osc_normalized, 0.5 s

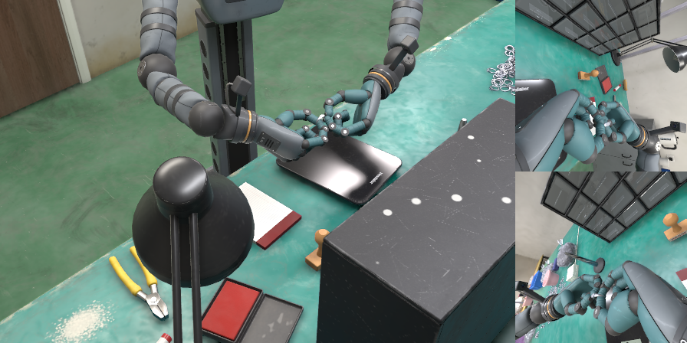R 563 -36 932, -34 93 -11, 87 26 -42, 0, tips 17 41 107, 19 50 108, 7 45 63, -10 43 56, -22 42 51. L 561 -34 941, -14 -99 7, -85 15 50, 0, tips 18 -43 105, 18 -55 111, 7 -44 70, -10 -41 62, -22 -40 56. Camera 1328 -457 1581, -70 26 -66, 38 92 -3

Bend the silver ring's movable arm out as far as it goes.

[0.012, -0.024, -0.022, -0.371, -0.127, 0.240, 1.00, 0.000, 0.000, 0.000, 0.000, 0.000, 0.000, 0.000, 0.000, 0.000, 0.000, 0.000, 0.000, 0.000, 0.000, 0.000, -0.001, 0.011, 0.002, -0.093, -0.018, -0.023, 1.00, -0.004, -0.006, -0.004, -0.001, 0.005, -0.005, -0.006, 0.001, -0.004, 0.000, 0.001, -0.007, 0.006, -0.001, -0.006]
